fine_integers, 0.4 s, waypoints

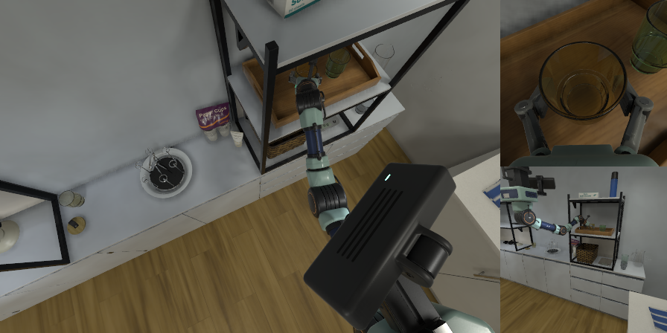R 763 -274 484, 72 -47 -51, -54 -84 0, 80. Base. Camera 294 164 1224, 30 -12 -95, -44 -90 -3
76346,-27433,48432,24034,-7083,13753,7954,0,0,0

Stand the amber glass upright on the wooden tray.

76482,-27286,47332,24045,-7068,13762,6991,6,11,0
